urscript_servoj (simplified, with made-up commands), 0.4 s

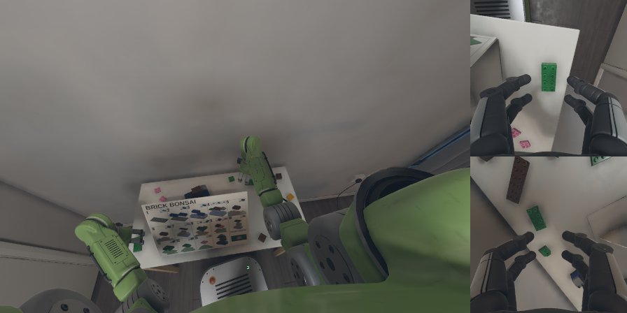R joints 2 -3 41 58 142 117 -4, 515 -204 124, 2 2 -100, -80 60 0, 44, tips 19 -30 146, 18 30 146, -18 30 146, -18 -30 146. L joints 33 -13 26 80 143 114 16, 370 384 66, 0 0 -100, 5 100 0, 57, tips 18 37 146, 18 -36 147, -18 -36 147, -18 36 146. Torso joints 830. Base. Camera 103 -20 907, 57 -17 -81, -29 -96 0
right: servoj([0.0294, -0.0603, 0.7222, 1.0199, 2.4762, 2.0473, -0.0740])
right: rq_move(166)
right: set_thumb([0.019, -0.030, 0.146])
right: set_index([0.018, 0.030, 0.146])
right: set_middle([-0.018, 0.030, 0.146])
right: set_ring([-0.018, -0.030, 0.146])
left: servoj([0.5770, -0.2276, 0.4613, 1.3950, 2.4890, 1.9932, 0.2829])
left: rq_move(140)
left: set_thumb([0.018, 0.037, 0.146])
left: set_index([0.018, -0.036, 0.147])
left: set_middle([-0.018, -0.036, 0.147])
left: set_ring([-0.018, 0.036, 0.146])
set_torso([0.830])
set_base([0.000, 0.000, 0.0000])

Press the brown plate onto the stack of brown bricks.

right: servoj([0.2569, 0.0205, 0.6104, 0.9709, 2.5227, 1.9385, 0.0862])
right: set_ring([-0.018, -0.031, 0.146])
left: servoj([0.5760, -0.2274, 0.4611, 1.3948, 2.4882, 1.9928, 0.2839])
left: rq_move(139)
left: set_thumb([0.018, 0.037, 0.147])
left: set_middle([-0.018, -0.037, 0.147])
set_base([0.000, 0.000, -0.0002])
